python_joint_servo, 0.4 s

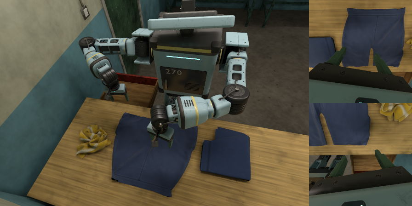R joints 116 85 -109 139 93 -91 41, 257 -354 1059, -4 -1 -100, 22 -98 0, 83. L joints 104 4 -94 74 95 -87 56, 485 -33 1095, 7 -1 -100, -23 -97 -1, 84. Torso joints 521. Base. Camera 816 103 1893, -55 -23 -80, -26 96 -10
right.servo_j([2.018, 1.483, -1.897, 2.421, 1.624, -1.583, 0.716])
right.gripper.move(0.083)
left.servo_j([1.817, 0.073, -1.640, 1.283, 1.656, -1.517, 0.972])
left.gripper.move(0.084)
torso.move(0.521)
base.move(0.000, 0.000, 0.000)

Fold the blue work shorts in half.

right.servo_j([1.982, 1.542, -1.931, 2.448, 1.533, -1.523, 0.739])
right.gripper.move(0.069)
left.servo_j([1.785, -0.124, -1.682, 1.086, 1.578, -1.425, 1.030])
left.gripper.move(0.069)
torso.move(0.520)
